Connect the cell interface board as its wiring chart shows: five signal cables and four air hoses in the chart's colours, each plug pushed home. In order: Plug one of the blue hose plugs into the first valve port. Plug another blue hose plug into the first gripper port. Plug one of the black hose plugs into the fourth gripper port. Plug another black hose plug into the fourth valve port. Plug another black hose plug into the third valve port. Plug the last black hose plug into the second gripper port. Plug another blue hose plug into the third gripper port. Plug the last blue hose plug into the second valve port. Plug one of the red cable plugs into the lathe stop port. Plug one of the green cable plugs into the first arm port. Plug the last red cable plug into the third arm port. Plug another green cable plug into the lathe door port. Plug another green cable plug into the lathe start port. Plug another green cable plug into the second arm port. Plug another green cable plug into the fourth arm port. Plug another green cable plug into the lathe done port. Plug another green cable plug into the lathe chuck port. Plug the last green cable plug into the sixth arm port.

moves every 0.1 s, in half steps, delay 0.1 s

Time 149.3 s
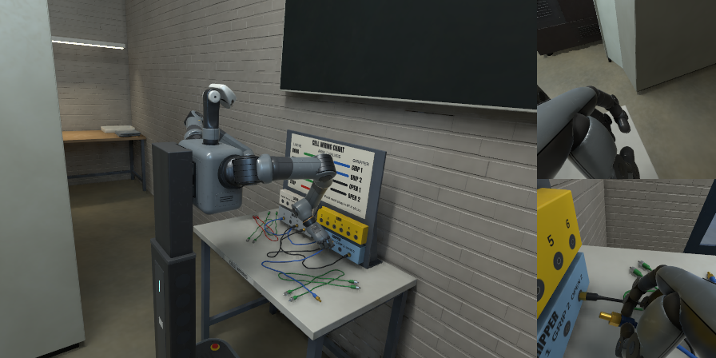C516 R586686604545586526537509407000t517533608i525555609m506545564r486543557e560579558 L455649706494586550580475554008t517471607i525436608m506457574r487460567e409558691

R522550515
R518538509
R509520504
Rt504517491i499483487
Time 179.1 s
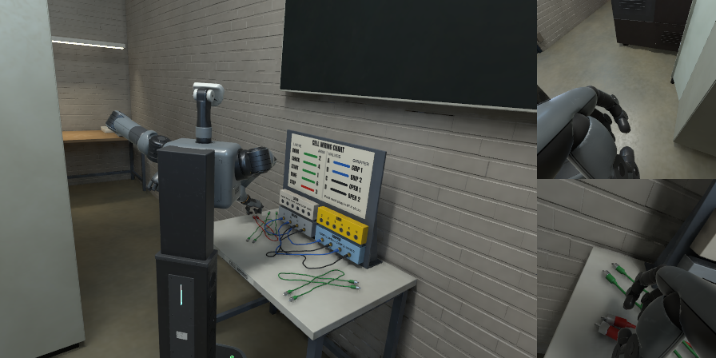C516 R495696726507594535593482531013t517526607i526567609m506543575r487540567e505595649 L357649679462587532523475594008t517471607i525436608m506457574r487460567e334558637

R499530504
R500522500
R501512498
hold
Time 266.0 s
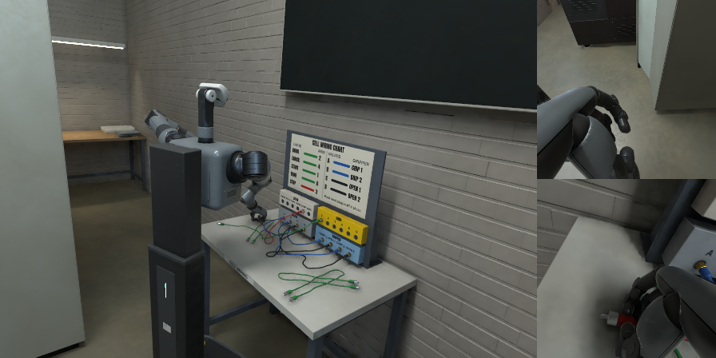C516 R500705718488595529597504526000t516533607i525556609m506544570r487540562e501610626 L401649706476587544556475579008t517471607i525436608m506457574r487460567e364558676

Rt504518491m500500497r500500497
hold
Rm500500497r500501498
hold
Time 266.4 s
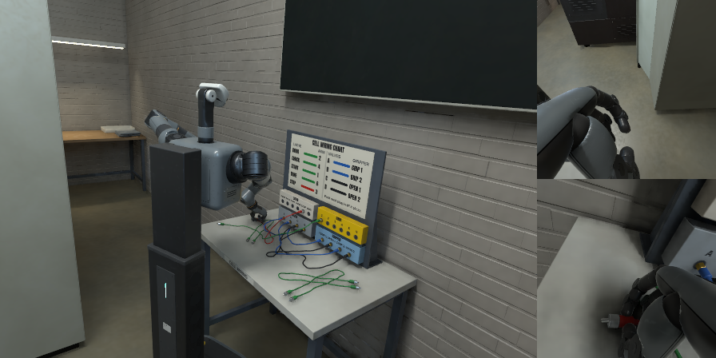C516 R500705718488595529597504526000t514534607i525555609m506544567r487540559e501610626 L401649706476587544556475579008t517471607i525436608m506457574r487460567e364558676

hold
Rm500501498r500501499
hold
hold
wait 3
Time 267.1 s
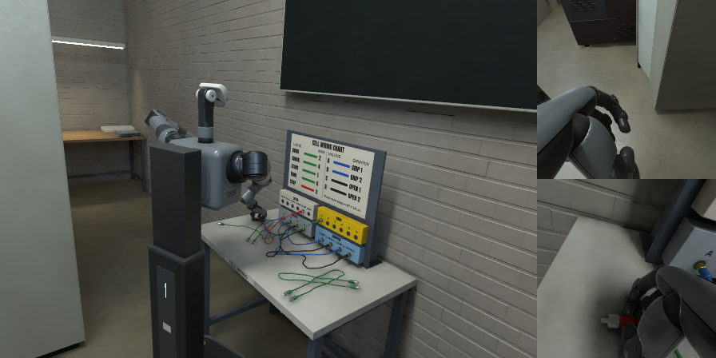C516 R500705718488595529597504526000t514534607i525555609m506545564r487542557e501610626 L401649706476587544556475579008t517471607i525436608m506457574r487460567e364558676

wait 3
R500484500t508518491i499483486r500501499e526494499
R499466497e547484501
R492448493500502500500e552470503
R479442483500506500500e543462506
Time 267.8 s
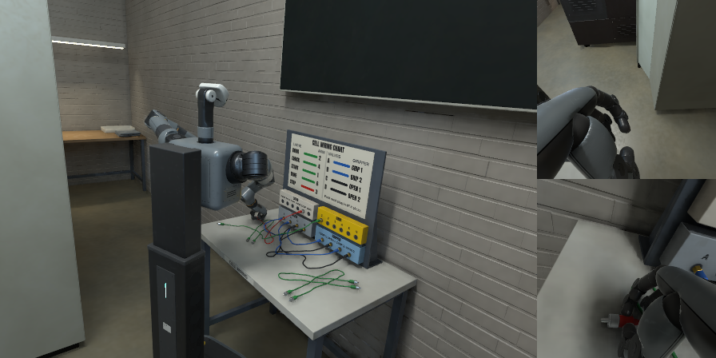C516 R500701717488595529597504526000t515534607i525555609m506545564r486543556e506608626 L401649706476587544556475579008t517471607i525436608m506457574r487460567e364558675

R459448467500512500500e528464506
R439458453500516500500e510472508
R427466444498520499500
R427468440498522499500
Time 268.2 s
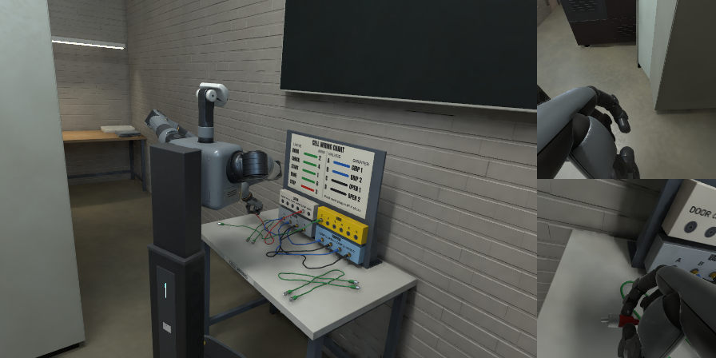C516 R492690711490595530598504518000t515534607i525555609m506545564r486543556e513601627 L402649706476586544556475579008t517471607i525436608m506457574r487460567e364558676

R433466436498522499500
R440460432498524499500
R454450429498524499500
R468442428496524499500
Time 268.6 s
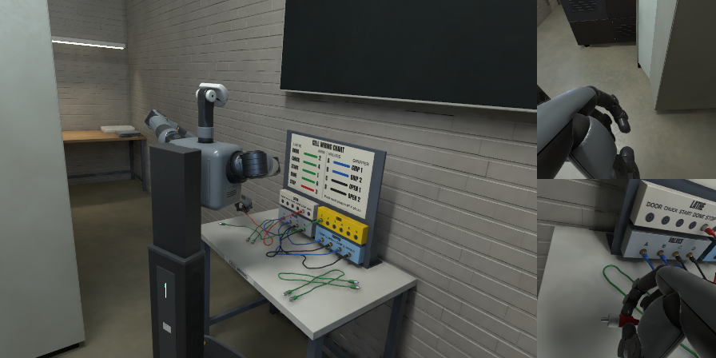C516 R478682698496595532600504501000t515534607i525555609m506545564r486543556e511597629 L401649706476587544556475579008t517471607i525436608m506457574r487460567e364558676

R487434428496524499500
R501432432498524499500
R509430433498522499500
R513430432498522499500e524440499
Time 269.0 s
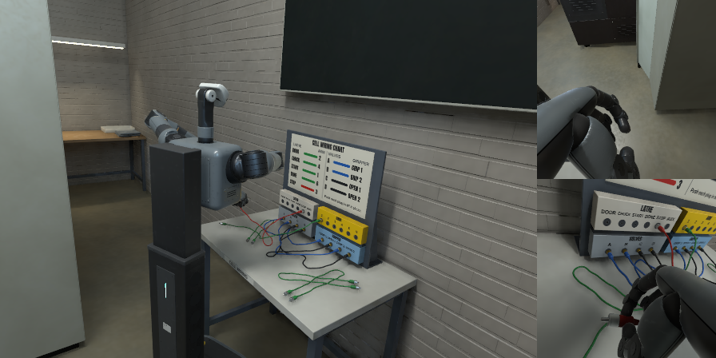C516 R474668683502595532599504484000t515534607i525555609m506545564r486543556e516590629 L401650706476587544556475579008t517471607i525436608m506457574r487460567e364558676

R517430434498522499500e517416500
R521434433496524499500e515410495
R533444431496526500500e520412486
R550456431496526500500e526416478
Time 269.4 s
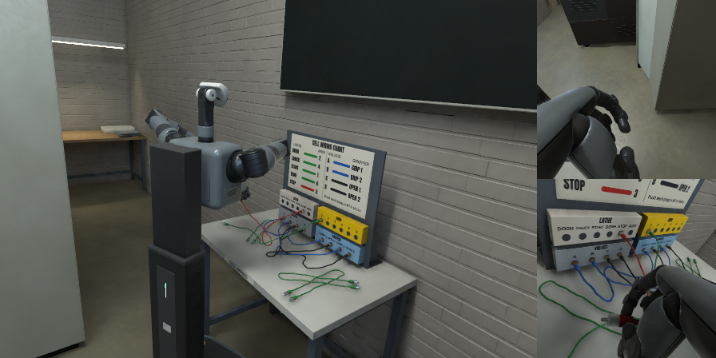C516 R477653668507595531595504468000t515534607i525555609m506545564r486543556e521574628 L401649706476587544556475579008t517471607i525436608m506457574r487460567e364557676

R566472435496526499500e542440469
R576486441498526499500e557470464
R583498446497524501500e565488459
R586506449496524500500
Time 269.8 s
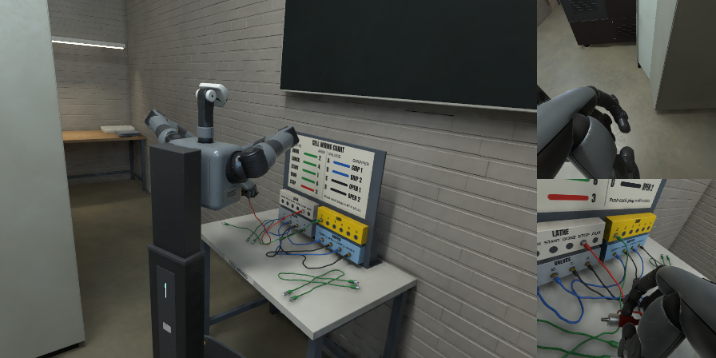C516 R490646654512595529587504452000t515534607i525555609m506545564r486543556e530561621 L401649706476587544556475579008t517471607i525436608m506457574r487460567e364558676

R585508451496522499500t509518491i499482485
R584508453498522499500
R584508453498522499500
R584508453499522497500
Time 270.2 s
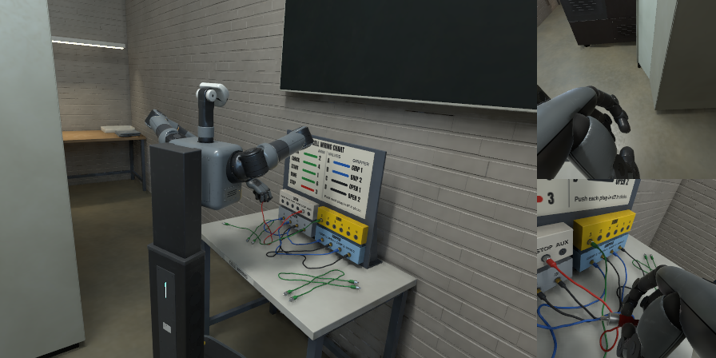C516 R509648643516595526578504438000t516534607i525555609m506545564r486543556e544560610 L401650706476587544556475579008t517471607i525436608m506457574r487460567e364558676

R584508453498522499500
R584508453498522499500
R586508454498522499500
R586508454500522500500
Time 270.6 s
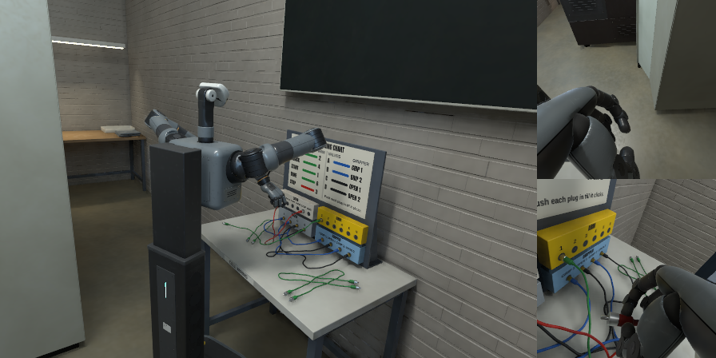C516 R528649633520595522567503426000t516534607i525555609m506545564r486543556e556559595 L401649706476587544556475579008t517471607i525436608m506457574r487460567e364558676

R584508453501520498500e529494425
R584508453499520497500e520490431
R584506453498522499500
R584506455500522500500
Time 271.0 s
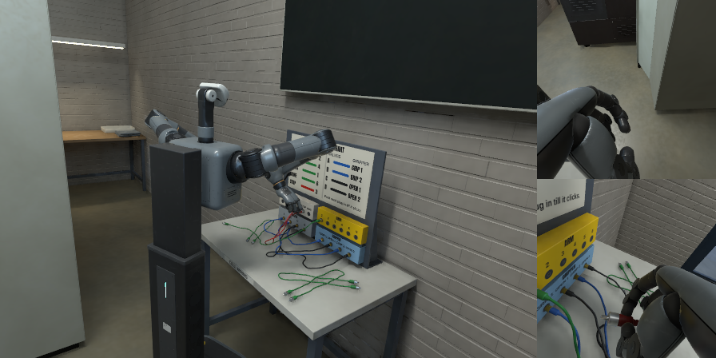C516 R546651622523595519555503416000t516534607i525555609m506545564r486543556e562558579 L401649706476587544556475579008t517471607i525436608m506457574r487460567e364558676

R584508455498520499500
R582514459498520499500
R574526475500516500500
R565538493501510498500
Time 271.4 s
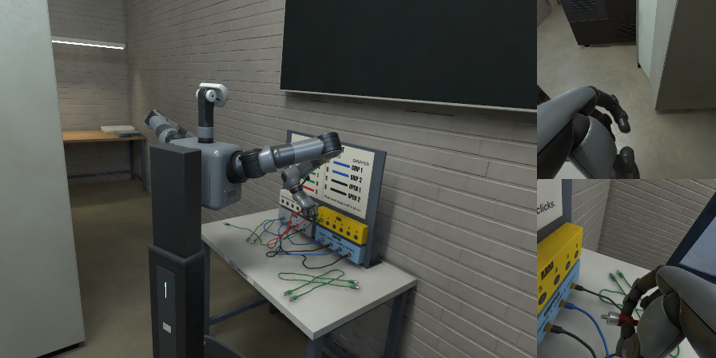C516 R565654612526596514540503409000t516534607i525555609m506545564r486543556e565558564 L401649706476587544556475579008t517471607i525436608m506457574r487460567e364558676

R550548509499506497500
R538552519
R526546521
R518534515
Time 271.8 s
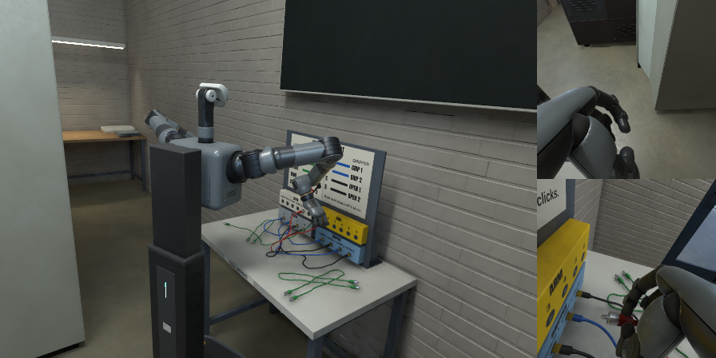C516 R577663613527595512535502407000t516534607i525555609m506545564r486543556e566563566 L401649706476587544556475579008t517471607i525436608m506457574r487460567e364558676

R510516508
R504504501
hold
hold
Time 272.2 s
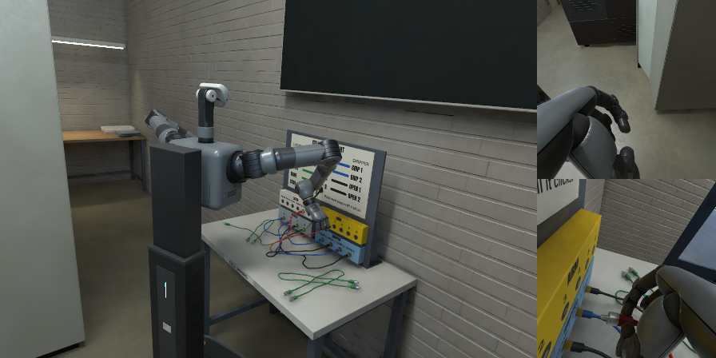C516 R579668615527595512536502407000t516534607i525555609m506545564r486543556e566566570 L401649706476586544556475579008t517471607i525436608m506457574r487460567e364558676

R513504511502502501500
R528508522502504501500
R534510524500504500500
R532510523501504498500
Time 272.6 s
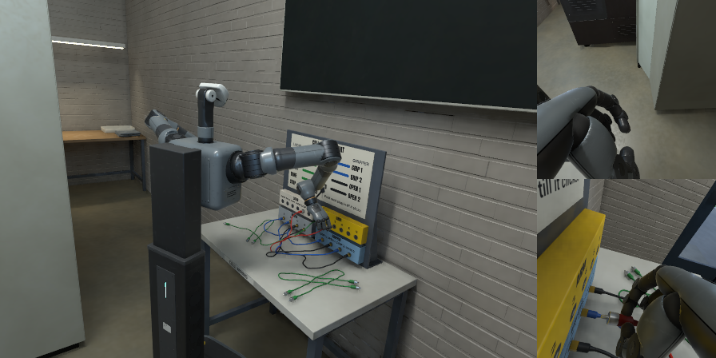C516 R582669617527595513534503406000t516534607i525555609m506545564r486543556e566567571 L401649706476586544556475579008t517471607i525436608m506457574r487460567e364558676

R526506521
R520500516
R512496509507500492500
R505494504514502486500
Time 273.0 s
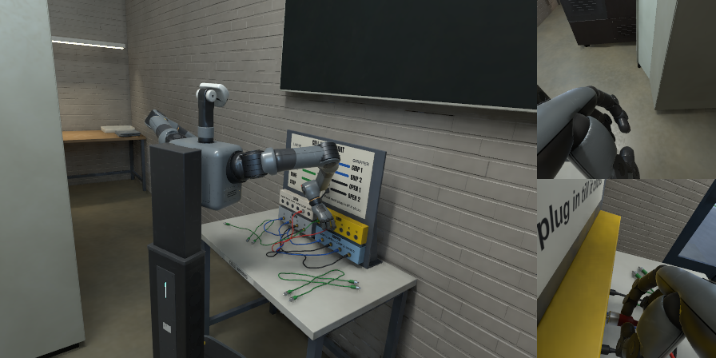C516 R588670621528595512532502405000t517534607i525555609m506545564r486543556e566569574 L401649706476587544556475579008t517471607i525436608m506457574r487460567e364558676

R503490503515504482500
R503488503515504482500
R502490505511502487500
hold
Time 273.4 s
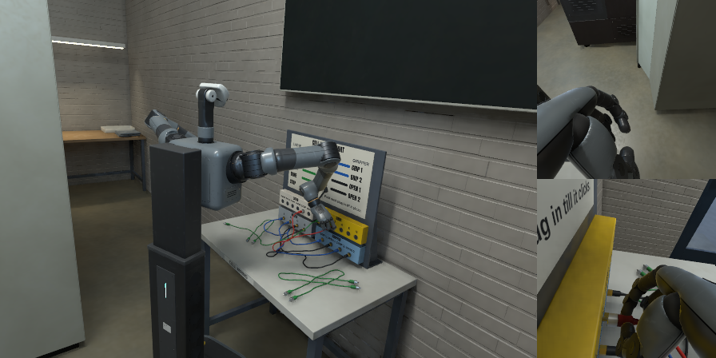C516 R589670622538590520531508405000t516534607i525555610m506545564r486543556e566569573 L402649706476586544556475579008t517471607i525436608m506457574r487460567e364558676

Ri499481483
hold
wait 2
R508494507
R511494511
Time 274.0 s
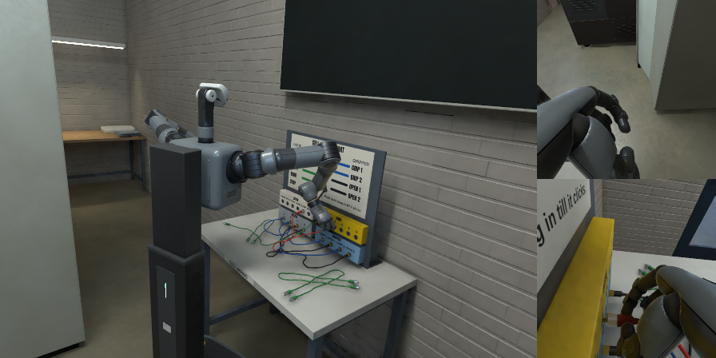C516 R589669622540589522530509405000t516534607i525555610m506545564r486543556e566568573 L402649706476586544556475579008t517471607i525436608m506457574r487460567e364558676

R511494515
R513494516
R512494518
R511496515
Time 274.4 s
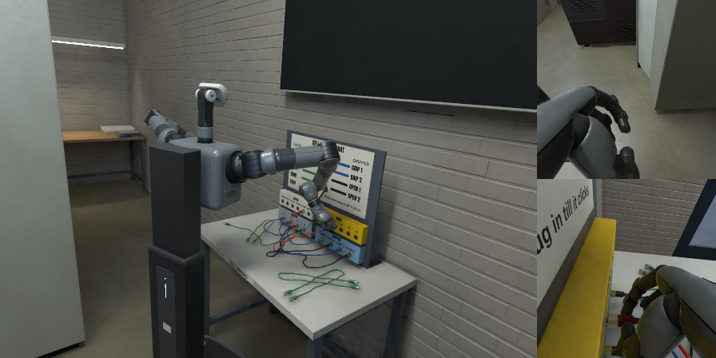C516 R590669623540589521530509405000t516534607i525556610m506545564r486543556e566569574 L401649706476586544556475579008t517471607i525436608m506457574r487460567e364558676

hold
hold
R508494514
hold
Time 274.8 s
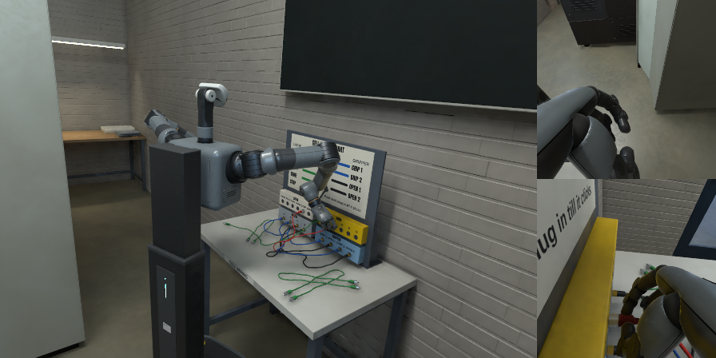C516 R590670623540589521530509405000t516535607i525556610m506545564r486543556e566569574 L401649706476586544556475579008t517471607i525436608m506457574r487460567e364558676

Rt508517492i499480483
R503494508
R500496504
R498496499
R495496496
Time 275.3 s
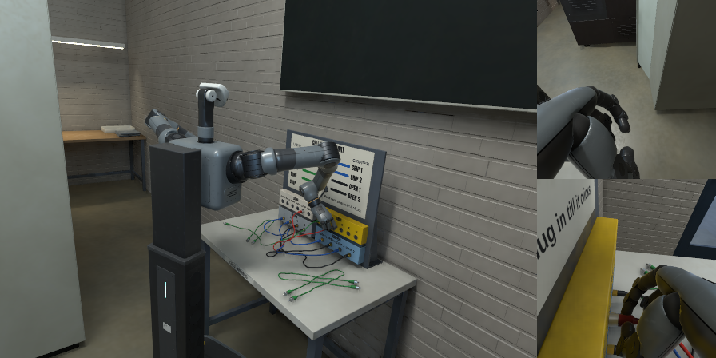C516 R590670623541589522530509405000t516534607i525556610m506545564r486543556e566569574 L402649706476586544556475579008t517471607i525436608m506457574r487460567e364558676

hold
hold
hold
hold
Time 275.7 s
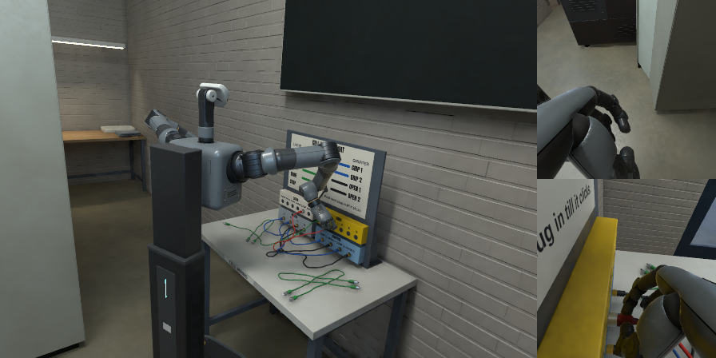C516 R590670623540589522531510405000t517534608i525556610m506545564r486543556e566569573 L401649706476586544556475579008t517471607i525436608m506457574r487460567e364558675

hold
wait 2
Rt503509496i499489492 L525502484498488499500t500504500i500496500
Rt500501500i500499500 L557502468497472497500
Rt500499500i500501500 L586504456495460496500
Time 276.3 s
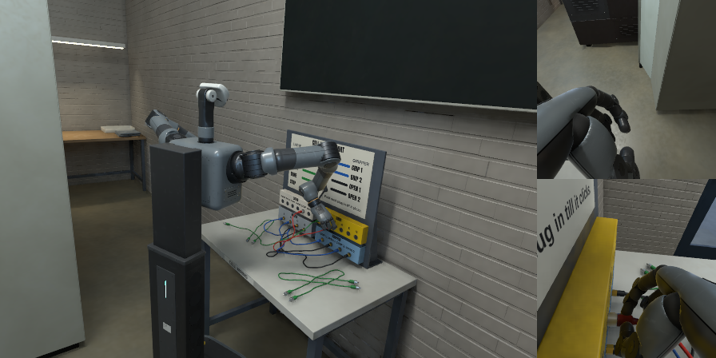C516 R590669623541589522531509405000t517534608i525556610m506545564r486543556e566569573 L404650705475587543553475581009t517471607i526436608m506457574r487460567e366558677

Rt500498500i500502500 L602506447493452495500
R499498497t500498499i500502499 L608506443491450495500e568512535
R499494497t500497500i500503500 L608508441491450495500e564514529
R497484497t500496500i500506500m500499504r500499504 L608512441492448493500e555522523
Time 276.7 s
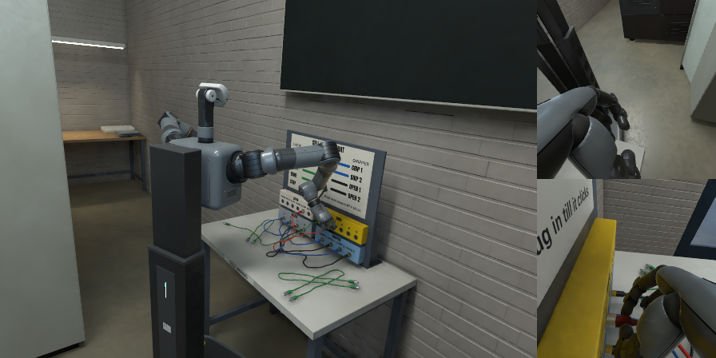C516 R589669623541589522531510405004t517531608i525558610m506545564r486543556e566568573 L424651693465589528523479595013t517474607i526433608m506457574r487460567e380560685

R490474492t500498500m500500506r500499505 L608516441494448493500e550524519
R480462486i500503499m500500506r500499505 L606518442495448492500e546524515
R470452478m500500506r500499505 L604522441495448492500e544526513
R455450466m500499505r500499505 L603528443495450490500
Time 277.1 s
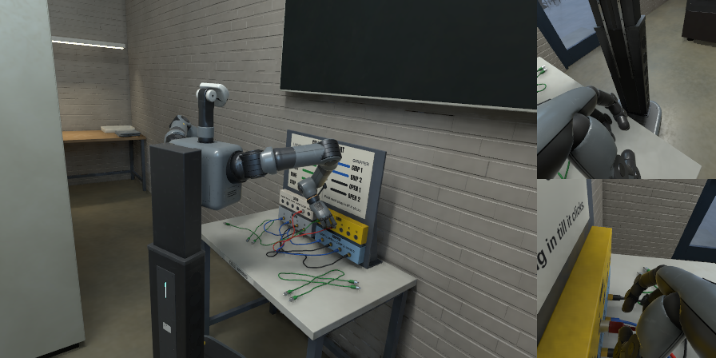C516 R587664621541589522531510405009t517529608i525563609m506545569r487542561e566565569 L448654680462592510484483597013t517474607i526433608m506457574r487460567e392565689

R443452452499502497500m500499504r500499504 L603532443498450489500
R447458437503512493500 L600538442498450489500
R459466424505522487500 L599540444498450489500
R478480419509532482500 L601542444498450489500
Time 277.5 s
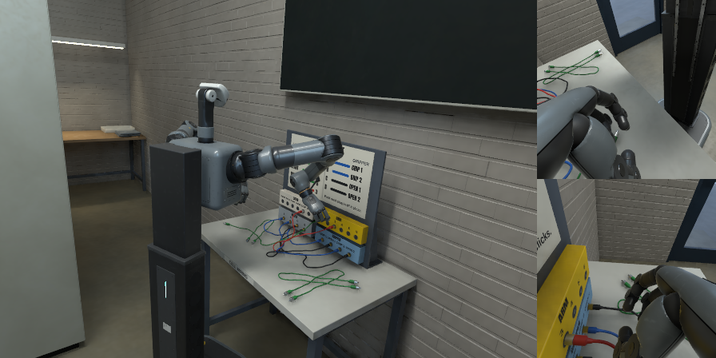C516 R576653611544587522528510405008t517529608i525564609m506544574r487540566e565560559 L470661667467594493449488585013t517475607i526433608m506457574r487460567e401572691

R496492421510538478500 L601544444498452489500
R507498419510542480500 L594550446500454489500
R512498419509544487500 L583558452500458489500
R513498417508546497500 L558574467501470492500
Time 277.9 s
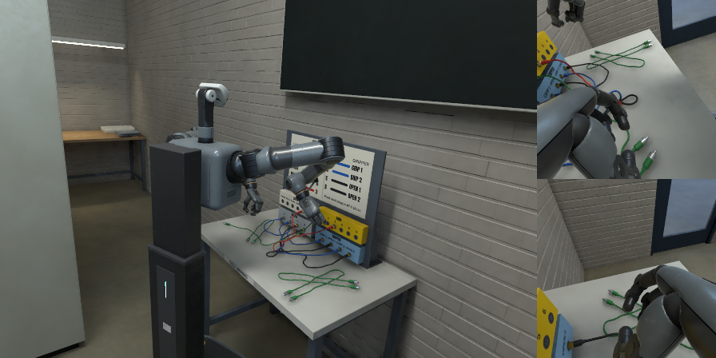C516 R575650593561578515504515401008t517529608i525564609m506544575r487540566e564560548 L492670654477596482422493562013t517475607i526433608m506457574r487460567e411580691

R513496415507548505500 L531584482500484494500
R516496418506546513500 L509578493
R516496425505542519500 L501562498501498498500
R516496437504534517500 L500534500
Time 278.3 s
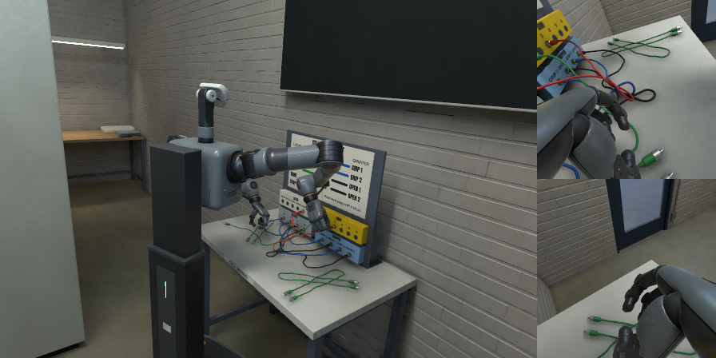C516 R578649574561580498469520407008t517529608i525564609m506544575r487540566e559560531 L500687649483596478414496550013t517475607i526433608m506457574r487460567e418593689

R512496453503526514500
R506498474501516509500
hold
R500500500500500500500
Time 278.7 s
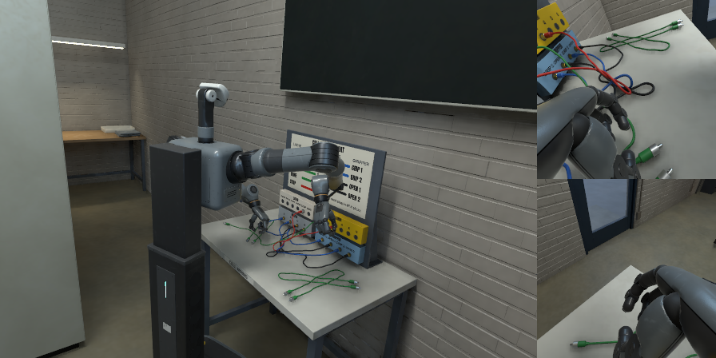C516 R580649564550586489449519416008t517529608i525564609m506544575r487540566e554561521 L501691649484596478413497550013t517475607i526433608m506457574r487460567e418596688

hold
hold
L493518495506490511500
L488534493510482519500
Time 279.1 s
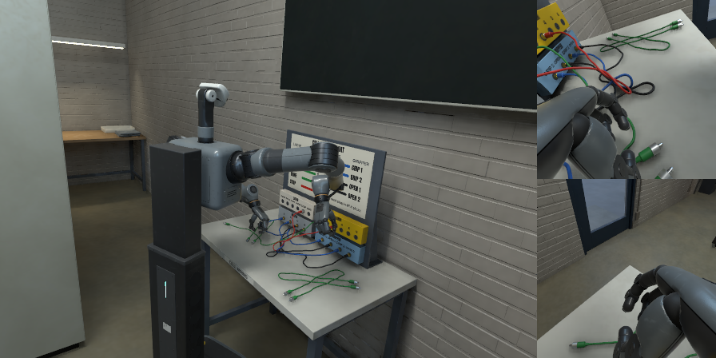C516 R580649564550586489449519416008t517529608i525564609m506544575r487540566e554561521 L500691649484596478413497550013t517475607i526433608m506457574r487460567e418596688

L488542493510482519500
R500500500 L491542496508486514500
L494538498505494508500
L498530499
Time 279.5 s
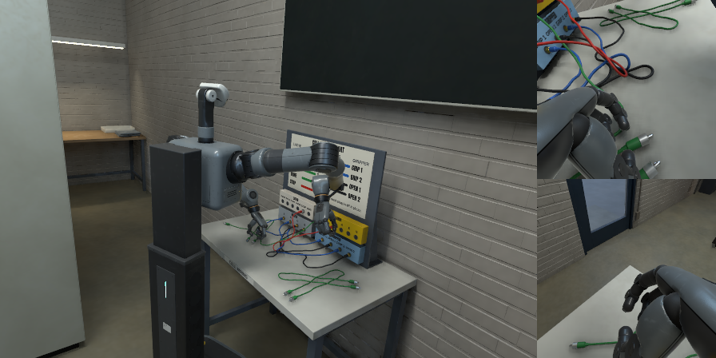C516 R580649563550586489449519416008t517529608i525564609m506544575r487540566e554561521 L498700648474595482409482538013t517475607i526433608m506457574r487460567e426593687

L498518499500500500500
hold
hold
hold
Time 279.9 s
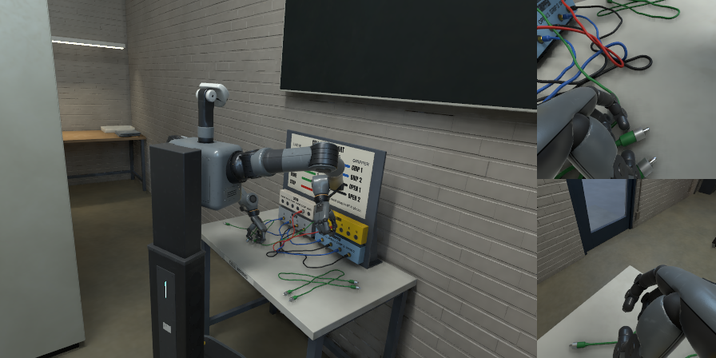C516 R579649564550586489449519416008t517529608i525564609m506544575r487540566e554561521 L497704648473595482409481538013t517475607i526433608m506457574r487460567e428596686

L505500498500500496500t500495500i499504500
L508502497498500493500
L505502498497500492500i499504500
L503502499497500492500i499504500
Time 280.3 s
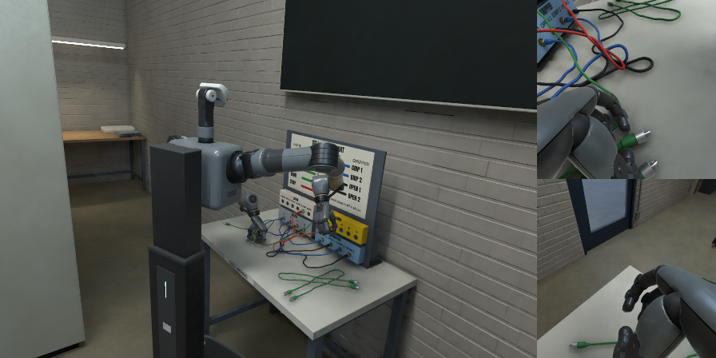C516 R580649563550586489449519416008t517529608i525564609m506544575r487540566e554561521 L499704648475595482409483538009t517471607i526436608m506457574r487460567e427597686

L503502499497500492500i499504500
L503502497497500492500t500499500i499504500
L503502497497500492500t500498500i499504500
L503502497497500492500t500497500i499504500
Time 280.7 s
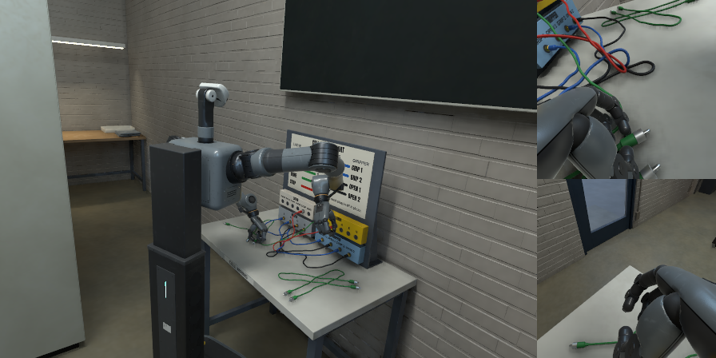C516 R579649564550586489449519416008t517529608i525564609m506544575r487540566e554561521 L499704647481596480408490538004t517469607i525440609m506457574r487460567e423601686

L503502497497498492500t501498499i500502499
L503504499497498492500t501497498i500502498m500500499r500499498
L503502499498500495500t501496498i500504498m500500498
Lr500500498
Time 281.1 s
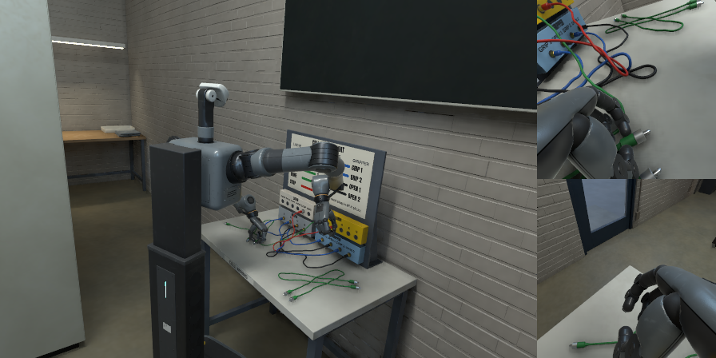C516 R579649564550586489449519416008t517529608i525564609m506544575r487540566e554561521 L500705647486596477407496538002t517468607i525442608m506457574r487460566e419605686

Lt501495499i500505498m500500498r500500498
Lm500500498r500500498
Lt501494498i500506497m500500498
hold
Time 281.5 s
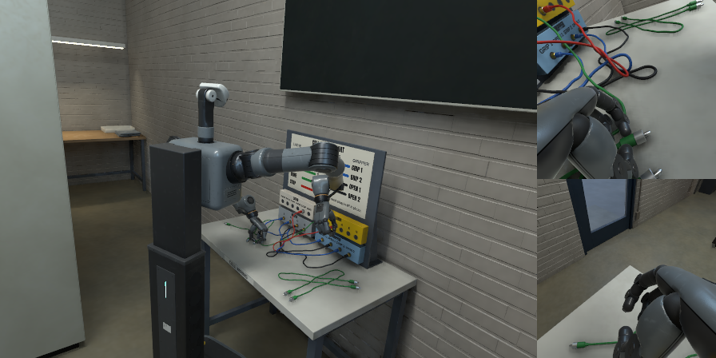C516 R580649563550586489449519416008t517529608i525564609m506544575r487540566e554561521 L501705647487596477408497538001t517468607i525443608m506457572r487459563e418605686

Lt501493498i499507497m500500498r500500499
Lt501492497i499507496
hold
Lt502491496i499509495r500499499
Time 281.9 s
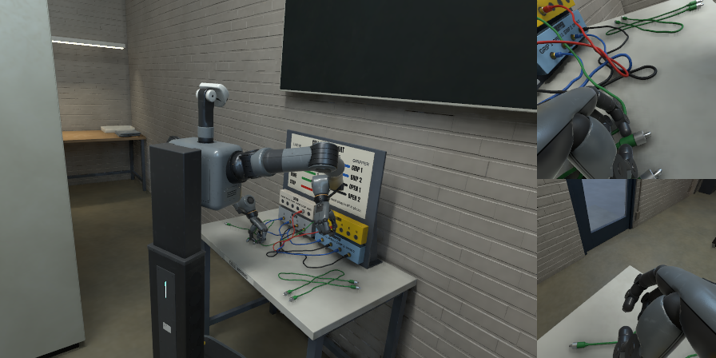C516 R579649563550586489449519416008t517529608i525564609m506544575r487540566e554561521 L501705647487596477408497538000t516467607i525444609m506457569r487459562e419605686

hold
hold
Lt503490497i499509495m500499499r500500499
hold
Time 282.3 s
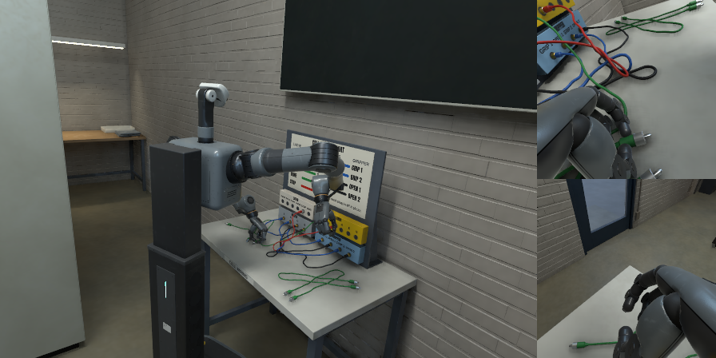C516 R579649563550586489449519416008t517529608i525564609m506544575r487540566e554561521 L501705647487596477408497538000t516466607i525444608m506457569r487458561e419605686

L500494500t503489496i499511494m500500499r500500499
L500478500
L499458504500504500500t503487494i499513492m500500499r500500499
L495442507500514500500
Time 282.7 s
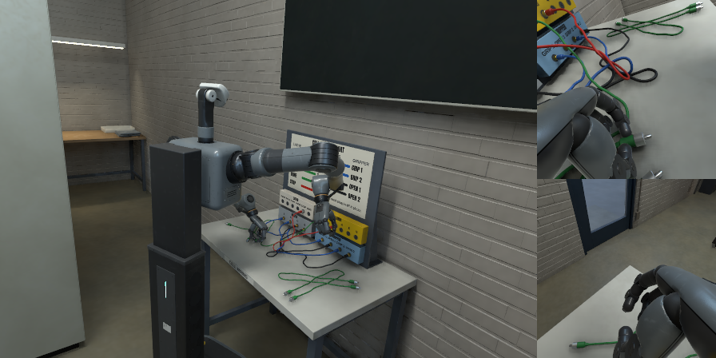C516 R580649564550586489449519416008t517529608i525564609m506544575r487540566e554561521 L500702647487596477408497538000t516466607i525444609m506456568r487458560e418604686

L489438513500528500500
L482446523499542502500t505486493i499514491m500500499r500500499
L480458529497552501500
L480468531497556501500t505485493i499515490m500500498r500499499
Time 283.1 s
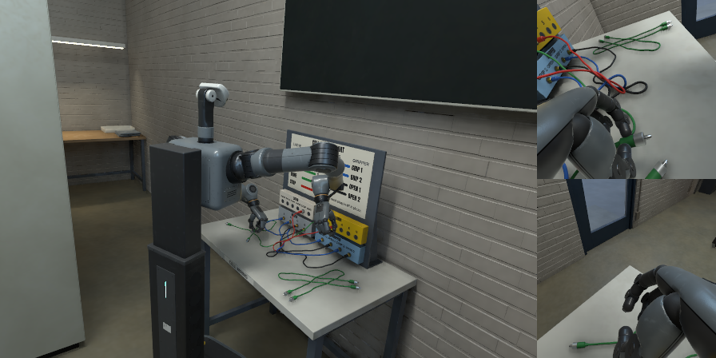C516 R579649563550586489449519416008t517529608i525564609m506544575r487540566e554561521 L497690651482596481420496559000t516466607i525444609m506456567r487458559e417595689

L478472530497556501500t505484492
L478472528499556502500i499516489
L478474528499556502500t505483491r500500499
L478474530499556502500i499517488
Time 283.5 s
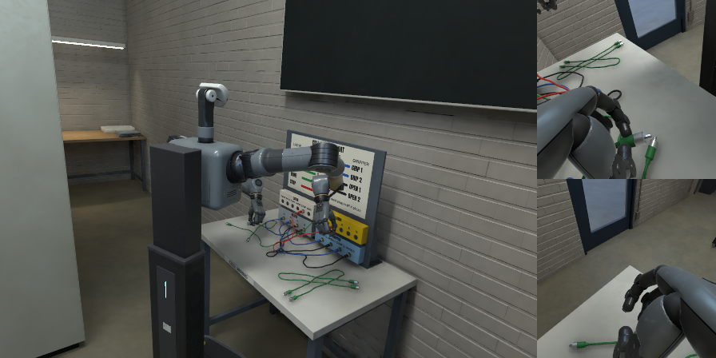C516 R579649564550586489449519416008t517529608i525564609m506544575r487540566e554561521 L492683657475596490451497587000t516466607i525444609m506456565r487458558e421593688

L478474530499556502500
L478472530499558502500t505481490i498518487m500499499r500500499
L476474529499558502500
L477474527499556502500
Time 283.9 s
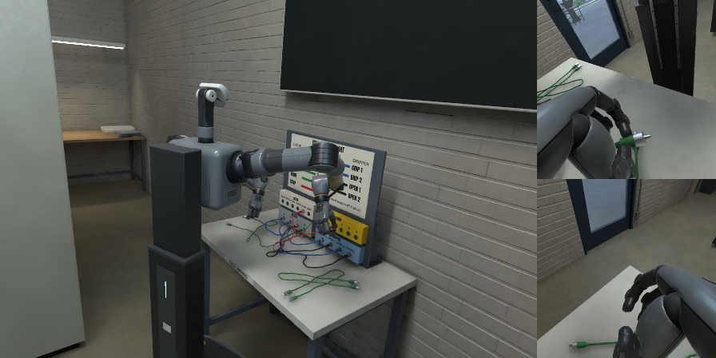C516 R580649564550586489449519416008t517529608i525564609m506544575r487540566e554561521 L487677664473596500491497600000t515465607i525444609m506455565r487458557e427590687

L478474528499556502500
L478474528501556503500
L480474529501556503500
L487474527499556502500
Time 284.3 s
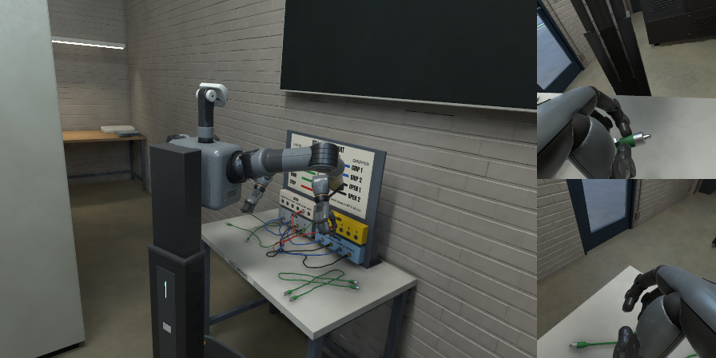C516 R579649564550586489449519416008t517529608i525564609m506544575r487540566e554561521 L483672671475596512532497595000t515465607i525444609m506455564r487458557e431585686

L494476526499556502500
L501478524501556503500
L508478523502556501500
L514480520500556500500
